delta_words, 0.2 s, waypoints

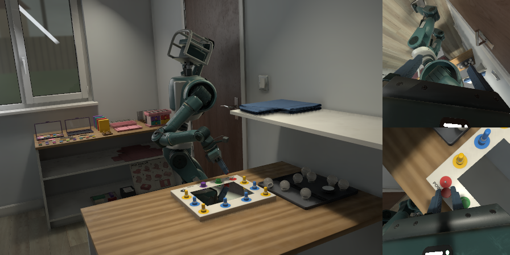R 133 547 1533, 49 87 -4, -7 -1 -100, 22. L -3 200 2411, 22 81 -54, 89 -40 -23, 110. Base. Camera 618, -1 21 98, 100 6 0

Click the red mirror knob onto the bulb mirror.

R right 19 down 5 near 1 close 12 L right 0 B500500500
